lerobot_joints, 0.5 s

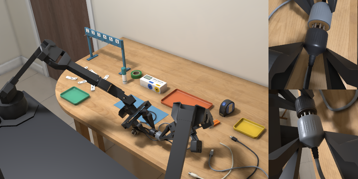R joints 25 51 77 -127 -79 -76, 414 -129 61, -52 63 -58, 76 2 -65, 34. L joints 52 46 79 39 20 108, 410 -53 61, 21 -62 -76, -97 -5 -22, 31. Camera -359 -907 1051, 53 64 -56, 73 -68 -8
{"right_j1.pos": 24.9, "right_j2.pos": 50.6, "right_j3.pos": 77.4, "right_j4.pos": -126.6, "right_j5.pos": -78.5, "right_j6.pos": -76.0, "right_grip.pos": 51, "left_j1.pos": 52.2, "left_j2.pos": 45.7, "left_j3.pos": 79.2, "left_j4.pos": 39.1, "left_j5.pos": 20.2, "left_j6.pos": 107.7, "left_grip.pos": 46}

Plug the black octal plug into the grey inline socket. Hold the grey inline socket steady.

{"right_j1.pos": 24.4, "right_j2.pos": 50.8, "right_j3.pos": 77.2, "right_j4.pos": -125.8, "right_j5.pos": -78.4, "right_j6.pos": -75.8, "right_grip.pos": 36, "left_j1.pos": 52.3, "left_j2.pos": 47.2, "left_j3.pos": 76.3, "left_j4.pos": 36.5, "left_j5.pos": 21.1, "left_j6.pos": 111.3, "left_grip.pos": 31}
